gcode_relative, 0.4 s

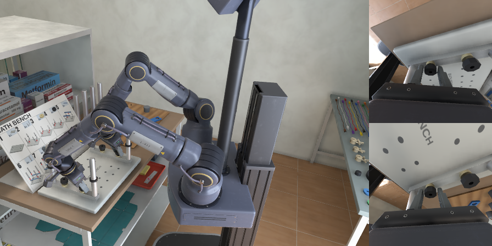R 427 -230 785, -27 -29 -92, 74 -67 0, 36. L 523 33 784, -27 -29 -92, 74 -67 0, 37. Base. Camera 188 979 1618, -5 -88 -47, -100 1 8

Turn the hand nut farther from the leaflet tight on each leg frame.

T1 G91 G1 X0.6 Y0.0 Z-0.1 A-0.1 B0.1 C2.5 S36.0
T2 G91 G1 X0.4 Y-0.2 Z-0.1 A0.0 B0.1 C2.9 S36.6
